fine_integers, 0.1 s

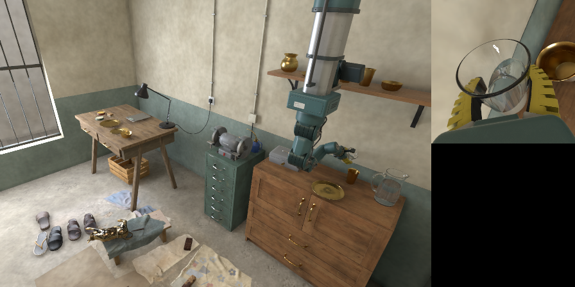R 587 -95 963, 83 -28 -49, -55 -60 -58, 70. Base. Camera -1119 -426 1781, 65 60 -46, 69 -72 4
58656,-9484,96285,-22018,12795,-14666,7008,0,0,0

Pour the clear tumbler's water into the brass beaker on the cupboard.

58867,-9522,96134,-21939,12747,-14564,6023,5,-14,0
